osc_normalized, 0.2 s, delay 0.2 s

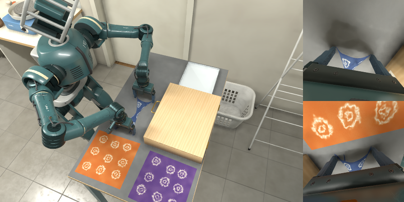R 399 -151 13, 0 8 -100, -100 -2 0, 105. L 414 87 13, 0 -7 -100, 100 2 0, 105. Base. Camera 827 -662 1091, -27 55 -79, 92 38 -5

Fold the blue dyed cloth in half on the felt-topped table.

[0.000, 0.000, 0.000, 0.000, 0.000, 0.000, -0.99, 0.000, -0.001, 0.040, 0.000, 0.000, 0.000, -0.99, 0.000, 0.000, 0.000]
